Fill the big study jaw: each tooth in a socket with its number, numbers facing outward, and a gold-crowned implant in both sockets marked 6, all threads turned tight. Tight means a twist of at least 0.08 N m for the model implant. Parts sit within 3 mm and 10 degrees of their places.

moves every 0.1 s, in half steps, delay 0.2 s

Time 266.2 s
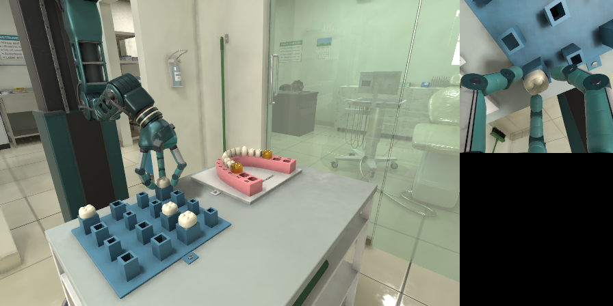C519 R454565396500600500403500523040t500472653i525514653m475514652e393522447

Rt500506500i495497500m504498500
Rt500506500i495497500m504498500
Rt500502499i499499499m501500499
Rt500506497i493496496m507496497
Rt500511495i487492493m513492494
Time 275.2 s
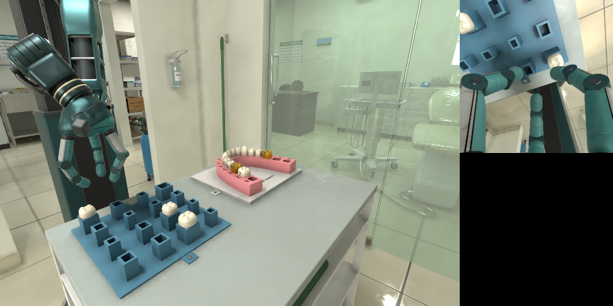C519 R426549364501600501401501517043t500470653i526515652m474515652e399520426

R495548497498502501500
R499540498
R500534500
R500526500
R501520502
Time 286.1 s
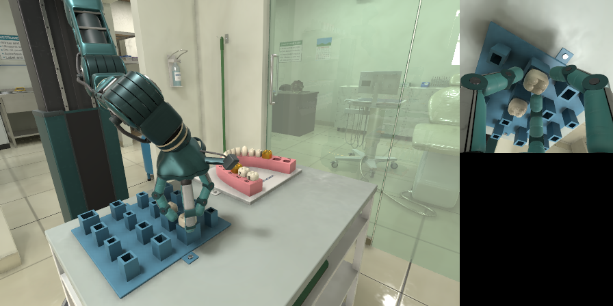C519 R477565352500600500432500427038t500473652i524514652m476514652e429499394

Rt500504500i496497500m504498500
Rt500504500i496497500m504498500
Rt500501500i497498499m502499499
Rt500505497i491495495m508495496
Rt500510495i485492492m514492493
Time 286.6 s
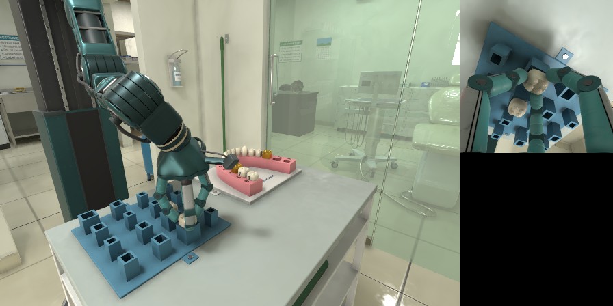C519 R477565353500600500432500427031t500477653i520512653m479512653e429499394

R500494500t500512494i484491491m516491492
R500478500t500511495i485491492
R500458500500502500500
R498442501t500510496
R505430503499496498500
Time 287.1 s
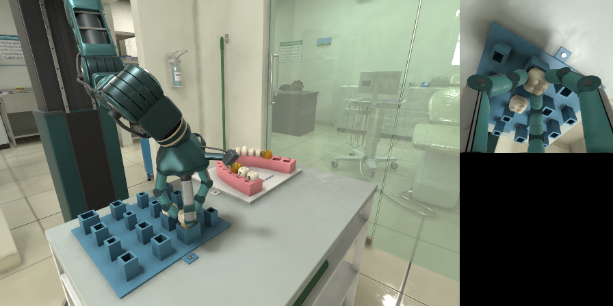C519 R477560352500600500431500427028t500478651i519511652m480512652e429500395

R522422505499484498500
R544432504497468500500
R562460497497454500500
R572484492497446500500
R576492503494436499500
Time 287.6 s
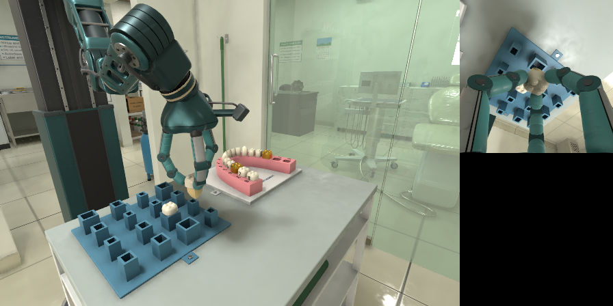C519 R485543353502600498449499414028t500478651i519511652m480512652e436493391

R574494526488420497500
R573496542482408494500
R573498547478406492500
R568500548477408490500
R564500549477406493500
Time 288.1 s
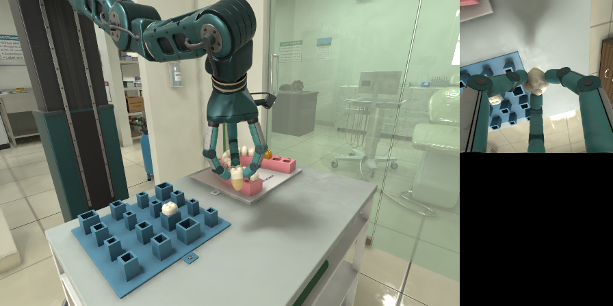C519 R506542359510599489521487403028t500478651i519511652m480512652e455474392

R557500550479406496500
R548500551483406501500
R537500557485406507500
R529498563487406513500
R519500569491404517500
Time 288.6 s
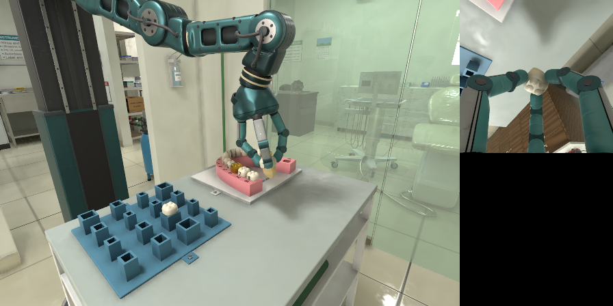C519 R521542375524596488591474467028t500478651i519511652m480512652e465472405

R514500573493406521500
R509500579494406525500
R504500583494408525500
R501500586496408521500
R500500587498406517500
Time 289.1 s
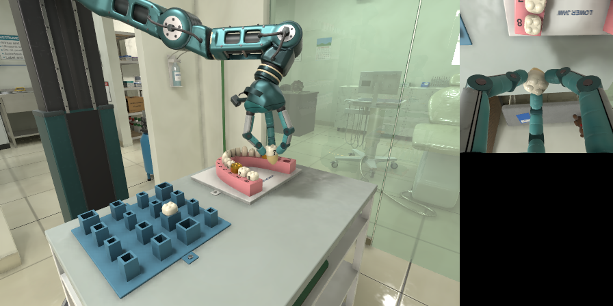C519 R524542394511599497589491545028t500478651i519511652m480512652e470475422

R501500583497404512500
R505500575498404507500
R513500569498404504500
R523500561500404503500
R530502561500404503500
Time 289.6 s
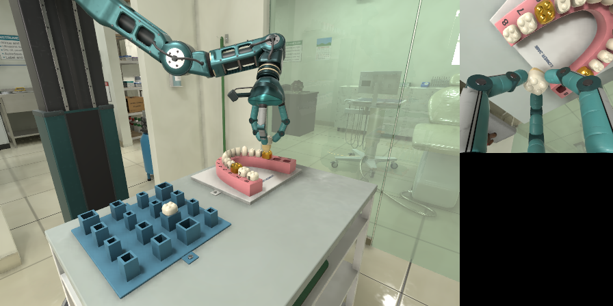C519 R525542416501600499520500598028t500478651i519511652m480512652e463491438

R534502560501404502500
R535506557500406500500
R532510551500412500500
R529520543502426499500
R523534533502444499500
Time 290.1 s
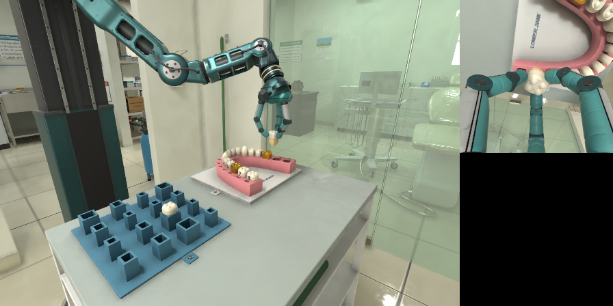C519 R534543431499600499437500578028t500478651i519511652m480512652e458496444

R513542520502466499500
R505540509502486499500
R500532503
R499524498
R499514498
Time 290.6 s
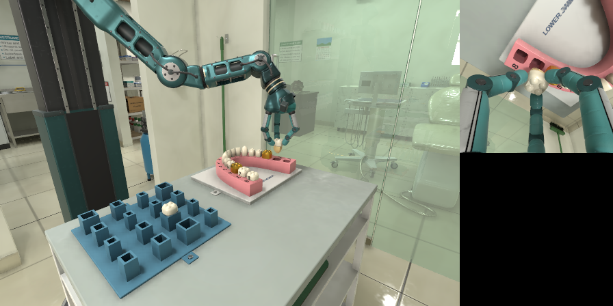C519 R538553436500600500417500556028t500478651i519511652m480512652e457498445

R499506498
hold
R500500500
hold
R500502500500498500500
R499504498501496502500
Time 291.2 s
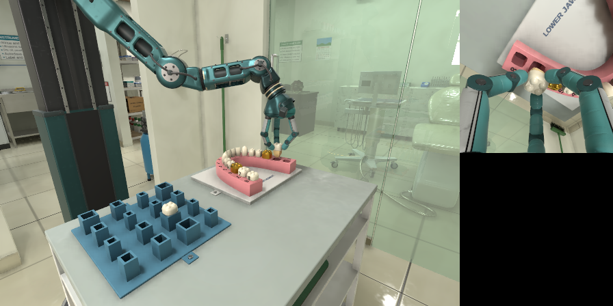C519 R537555436500600500418500557028t500478651i519511652m480512652e457498444

R499508498
R499508498
R500510500
R500512500
R500510500
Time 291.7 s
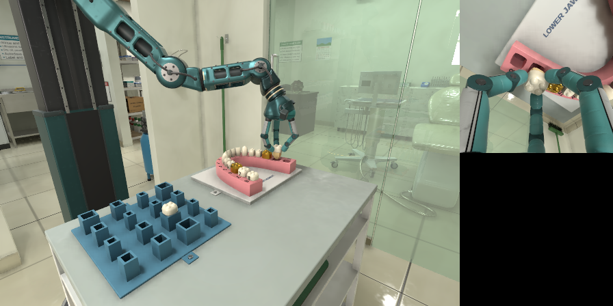C519 R537558436499600500417499555028t500478651i519511652m480512652e457498444

R500510500
R500512500
R500512500
R500510500
R500510500
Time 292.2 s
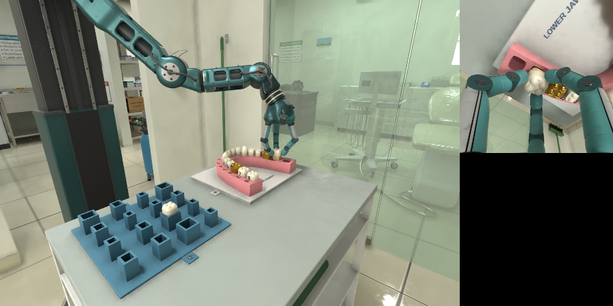C519 R537560436499600500417499555028t500478651i519511652m480512652e457498444

R500510500
R499512498i485492493m516490492
R500508500
R500504500
hold
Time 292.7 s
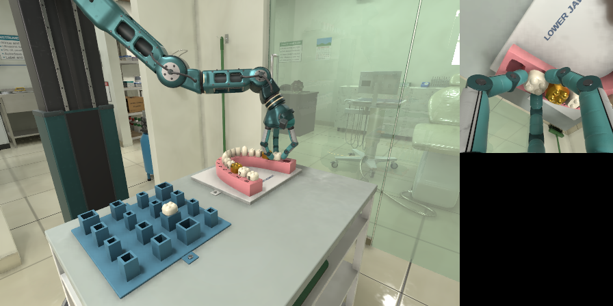C519 R537563436500600500417499555028t500478651i519511652m480512652e457497444

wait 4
R500504500
hold
Ri484492492m515490492
hold
Rt500508497i487494494m512492494
R497502500t500503499i495498498m505497498
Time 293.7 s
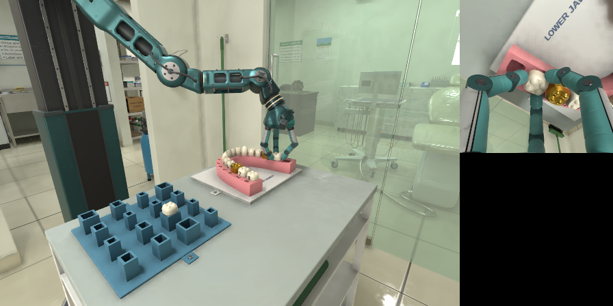C519 R537563436500600500417500555028t500478651i519511652m480512651e458497444

Rt500499500i501500500m499500500
R500500500t500499500
Rt500498500i501501500m499501500
hold
hold
R500498500t500501500
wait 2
R500484500
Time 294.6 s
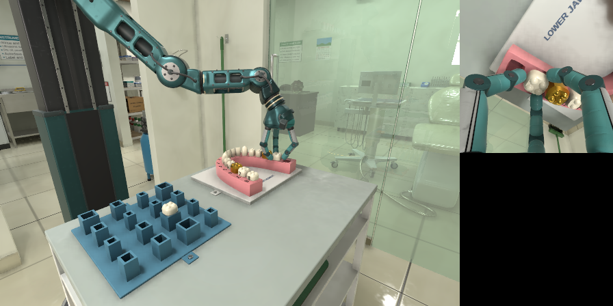C519 R537563436499600500417499555033t500476651i521512652m478513652e457497444

R500468500t500498500i501501500m499501500
R499450498500504500500t500496500i504502500m498501500
R494440492500512500500t500495500i504503500m497502500
R480444478500542500500
R465462462501572502500t500498501
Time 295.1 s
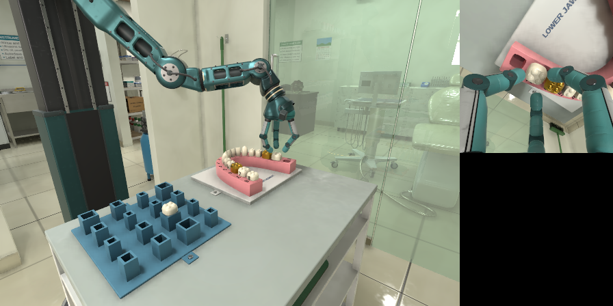C519 R536552435500600500421500562040t500472651i524514652m475514652e456498444

R459480454501588502500t500499501i501501500
R459490448500596500500m499500501
R460496445500598500500
R461500447501598502500
R468500444501598502500
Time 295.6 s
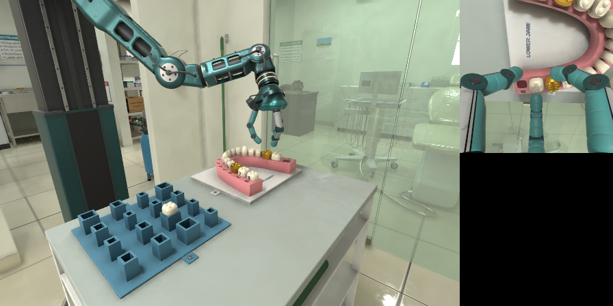C519 R525547422502600502495498600043t500470652i526515652m474515653e457497441

R479500440501598502500
R491500436503598500500
R498500430503596498500
R502500422504596492500
R501498420503594485500
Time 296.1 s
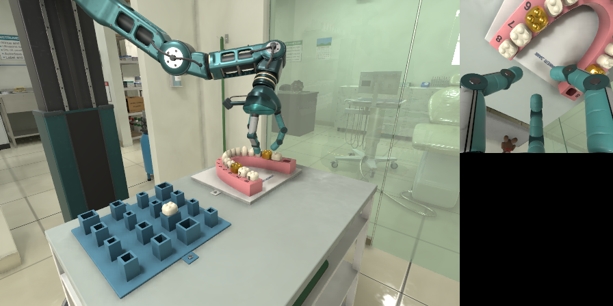C519 R522547407504600502570496571043t500470652i526515652m474515653e467485430

R498498420505594481500
R493500424507594479500
R489500425506594482500
R484500431509594485500
R476498435511596489500
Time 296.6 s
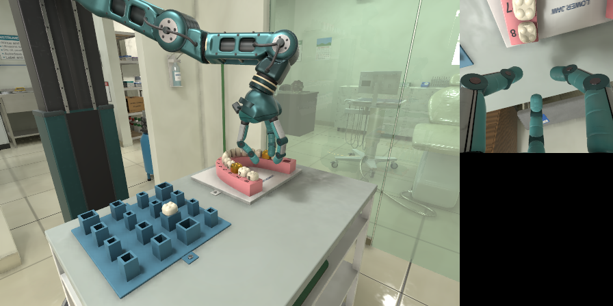C519 R521548385520598496597480490043t500470652i526515652m474515653e468474412

R467500439513596494500
R457500442517594499500
R450498446521594504500
R441500447522592508500
R435500449523592510500
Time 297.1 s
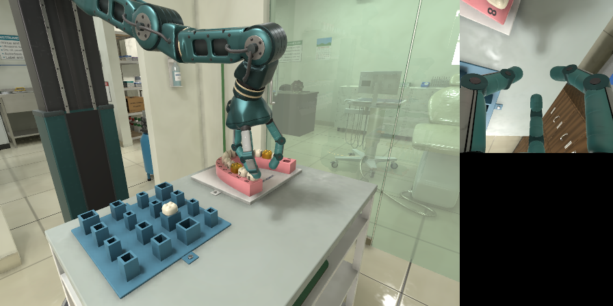C519 R510547367515599492543486411043t500470652i526515652m474515653e459475397

R427500453522594508500
R421500458519592508500
R419502472514584504500
R420504486510576503500
R418506506506566501500
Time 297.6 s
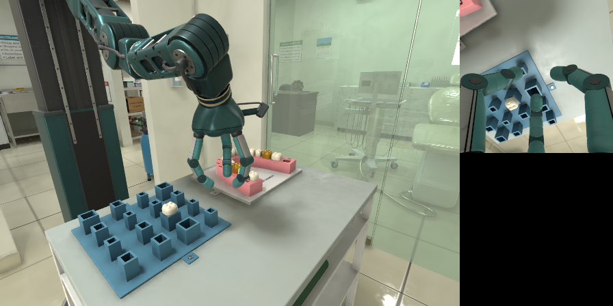C519 R491547357506600501469503405043t500470652i526515652m474515653e440489391

R411508529503554500500
R411516539503542500500
R425530528505530503500
R447542511505518506500
R476550501504506505500
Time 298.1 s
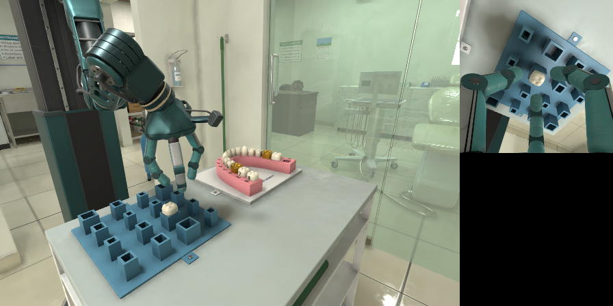C519 R469551363506600503429506430043t500470652i526515652m474515653e420509404

R494550499502498503500
R502542499
R502534499
R498526501
R498516501
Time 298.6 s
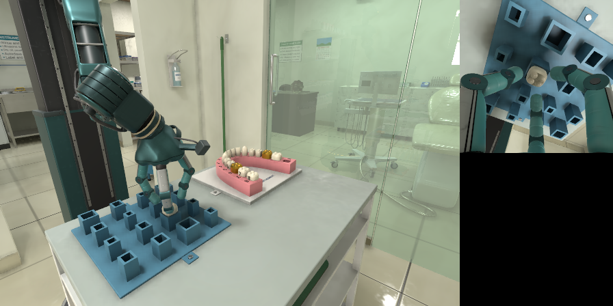C519 R466564363504600505428506431043t500470652i526515652m474515653e418511406

R500508500
hold
hold
R500500500
hold
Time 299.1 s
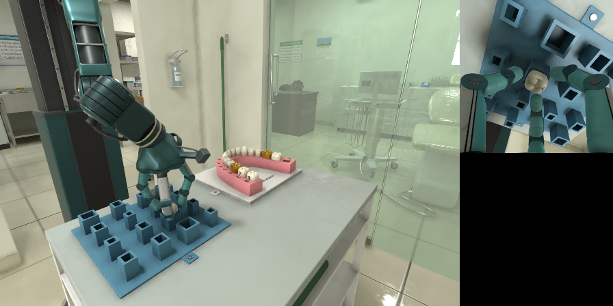C519 R466565363504600504428506431043t500470652i526515652m474515653e418511406

hold
R500498500
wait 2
Rt500502500i499499500m502499500
Rt500505500i496498500m505497500
Rt500505500
Rt500505500i496498500m505497499
Rt500505500i496498500m505497499
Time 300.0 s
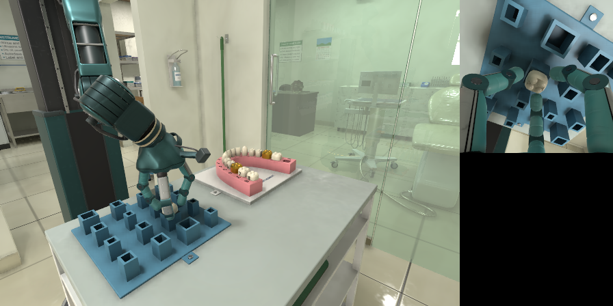C519 R466565363504600504428506431037t500474652i524514652m477513653e418511406

Rt500505500i496498500m505497500
Rt500505500i496498500
Rt500502499i498499499m502499499
Rt500507497i491495496m509495495
Rt500511494i485492492m515492491
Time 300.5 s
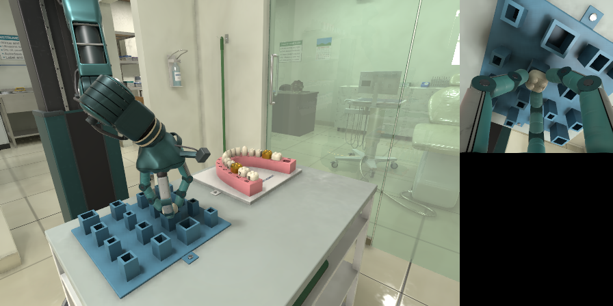C519 R466565363504600504428506431028t500479653i520512653m481511653e418511406

Rt500512494
R498488501t500508496i489494495m510494495
R498472501
R500452500499504498500
R502436499498508497500
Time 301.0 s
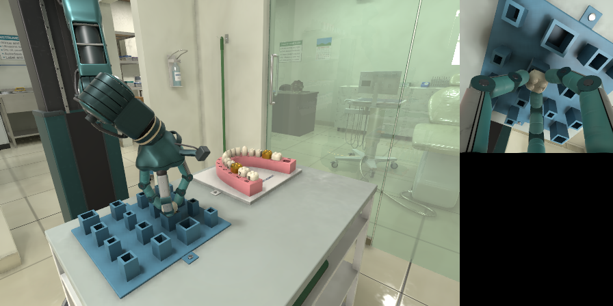C519 R466561363504600504427506432026t500480652i519511652m482510652e418511406

R516430500496504495500t500509497i489493495m511494495
R536430500495496494500t500510496i487493494m513493494
R566448481496480495500m512493494
R592474461496464498500t500508496i489494495m511494495
R600490465494450499500t500509496
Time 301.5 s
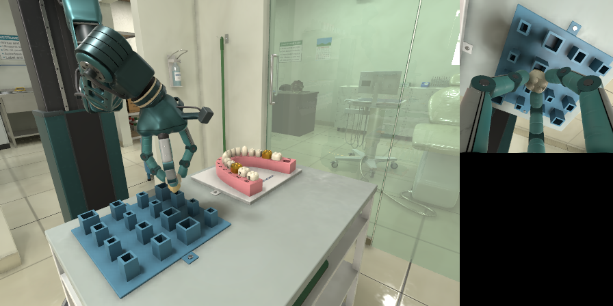C519 R473545362508600501430506429025t500480652i519511652m482510652e423507402

R595496481493440501500t500510496i487493494m513493494
R588496502490430500500t500511495i485492493m515492493
R584496523486418498500t500512495i484491492m515491492
R578498538483410495500
R571498546479408493500
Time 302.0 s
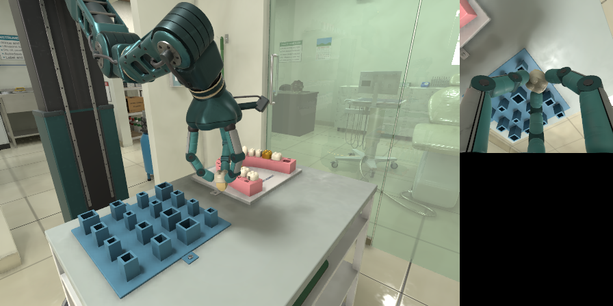C519 R501544359509600497492498400025t500480652i519511652m482510652e446483391

R567500549475408491500
R562500550475408491500
R556500552477408493500
R548500554478408497500
R539500559481408502500
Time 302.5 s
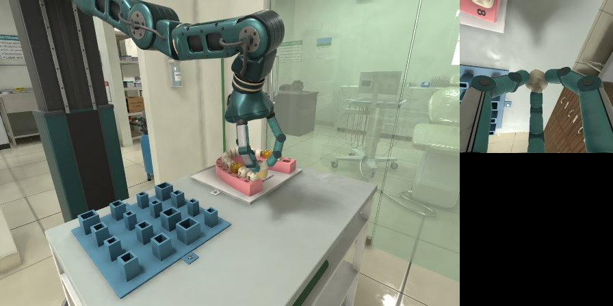C519 R518544373523597489570476433025t500480652i519511652m482510652e461474401

R530500561486406508500
R521500565487406513500
R515498567488408517500
R508500572489408521500
R504500576490408520500
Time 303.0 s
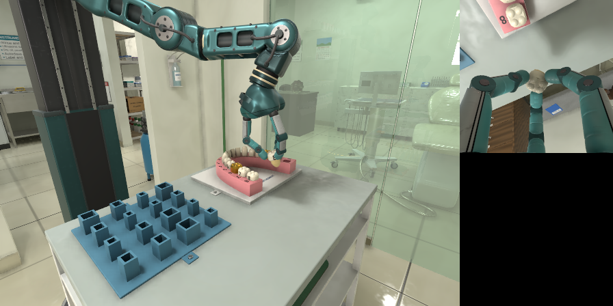C519 R525543390519598496597482514025t500480652i519511652m482510652e469474415

R502500577492408519500
R501500573491408515500
R505500568490406510500
R509502564492406506500
R523500558492404503500
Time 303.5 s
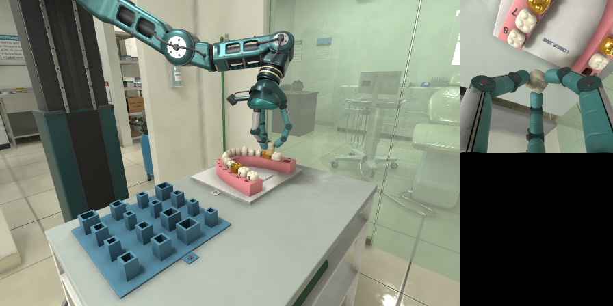C519 R525544408507600499559497581025t500480652i519511652m482510652e466486433

R534500552492404503500
R543500548492406503500
R548502549495406504500
R547506547495408504500
R542512543494414502500
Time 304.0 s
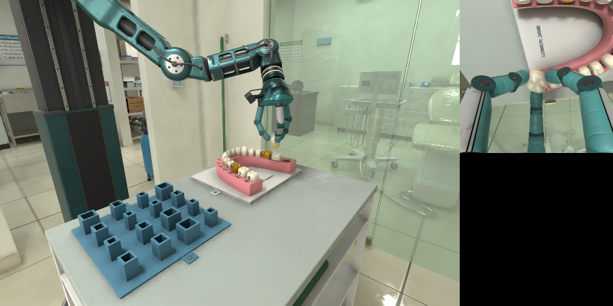C519 R535544423504600497473504596025t500480652i519511652m482510652e462492442

R534520537496428501500
R528532526497446500500
R520540515500464500500
R508540507
R501534502
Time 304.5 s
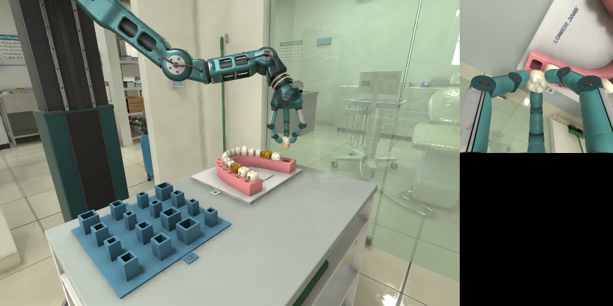C519 R544550431504600495423506564025t500480652i519511652m482510652e462493444

R500526500t500510496i486493494m513493494
R500516500t500508497i489495495m511495496
Ri489495495m511495496
Ri489495495m511495495
R499500498i489495495m511495495
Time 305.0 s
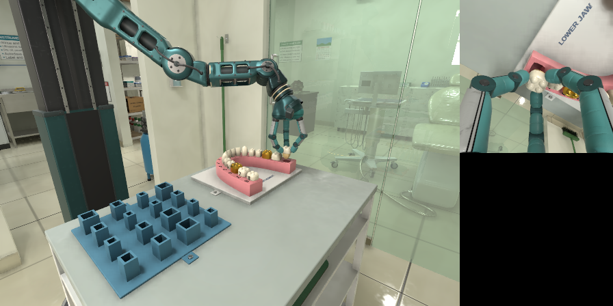C519 R544556432505600496423506563026t500480652i519511652m482511652e462492444

hold
R500502500499500498500
R500504500496500498500
R500508500495502497500
R500510500
R498510501
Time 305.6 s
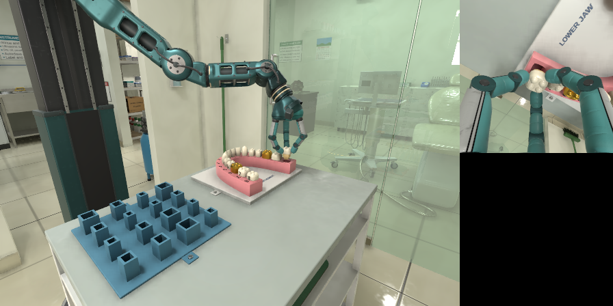C519 R544557431506600494423508563026t500480652i519511652m482510652e461493444

R500510500
R500512500
R500510500
R500510500
R500512500
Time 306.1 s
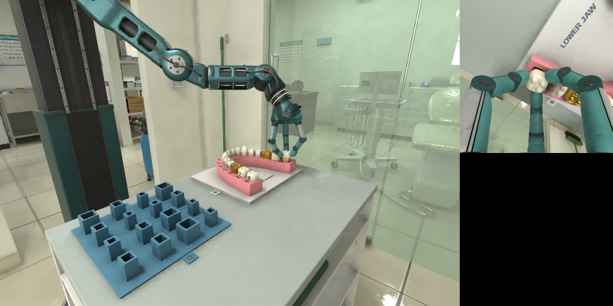C519 R544560431507600494423509564026t500480652i519511652m482510652e462493445

R500510500
R500510500i489495495m511495495
R500510500i489495495m511495495
Ri489495495m511495495
Ri488495495m511495495
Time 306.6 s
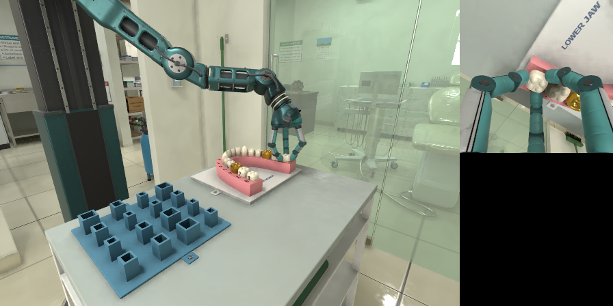C519 R544563431507600494423509563026t500480652i519511652m482510652e463491445

Rt500509496i487494494m513494494
Rt500508496i488495495m511495495
Rt500506498i492496497m508496497
Rt500502499i498499499m502499499
R500500500t500499500i501500500m499500500
Rt500499500i501501500m499501500
R500498500t500498500i501501500m499501500
Rt500498500i502501500m498501500
Rt500497500i502501500m498501500
Rt500497500
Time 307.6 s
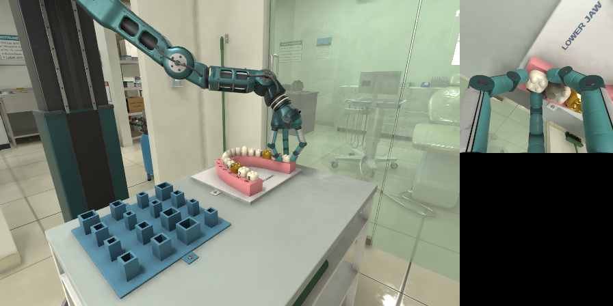C519 R544563431507600494423509564032t500477652i522513652m479512652e463492445

Ri499500500m499501500
Ri499500500
hold
hold
R502500499i501500500m499500500
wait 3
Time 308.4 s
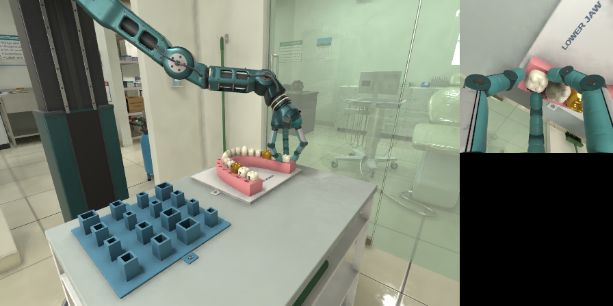C519 R544563431507600494423509564035t500474652i522513652m478513652e463491445

R500484500
R498468501t500497500i502501500m497502500
R498452501t500491500i507504500m493504500
R497440500t500486500i512507500m488507500
R492424493500500503500t500484500i515508500m486508500
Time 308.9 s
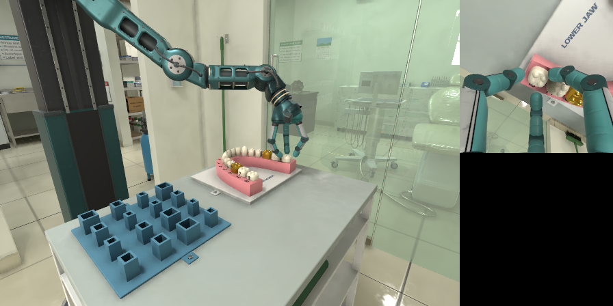C519 R544555431507600494423509564046t500468653i527516652m473516652e461493445

R480416485501502504500t500483500i516509500m485509500
R454428465504504505500t500483500i516509500m484509500
R430450446507504505500t500483500i516509500m484509500
R422468439507504505500t500483500i516509500m484509500
R426476441505506506500t500483500i515509500m484509500
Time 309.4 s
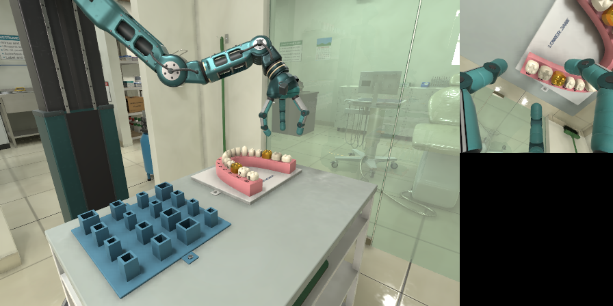C519 R535538425505600496424506565096t500443653i549528653m452528653e455499441

R438484450505506506500t500483500i515509500m484509500
R451488460504504505500t500486500i515508499m485508499
R462492471502502506500
R475494481501502504500t500494500
R487496490501502502500t500496499
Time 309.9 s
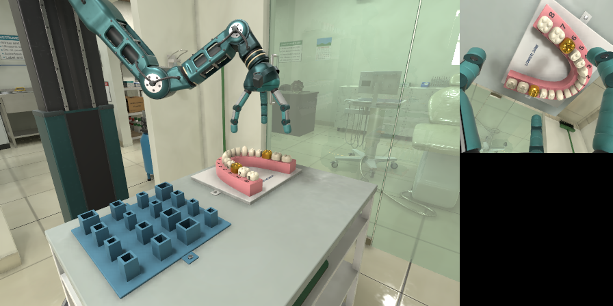C519 R519533413501600500427501568148t500418653i572542652m428542652e448505435

Rt500499500
hold
Rt500501500i500500501
hold
hold
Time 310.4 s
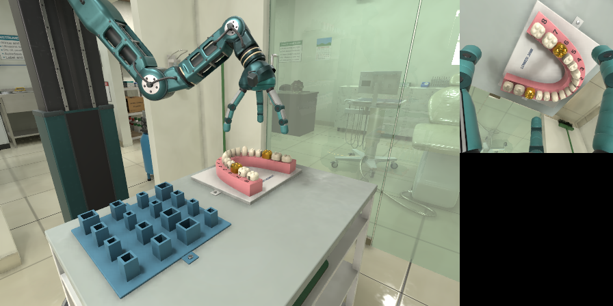C519 R518533411500600500427500569148t500416653i574542652m427542652e447505434

hold
hold
hold
hold
hold
